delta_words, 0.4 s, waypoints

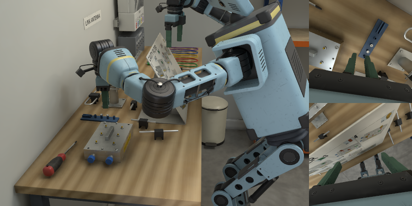R 85 334 1402, 0 100 0, 43 0 90, 110. L -188 502 1116, 0 100 1, -4 -1 100, 23. Base. Camera 1468, 0 41 91, 100 1 0

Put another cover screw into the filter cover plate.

R right 0 L left 1 down 4 away 26 ccw 2 B500500500
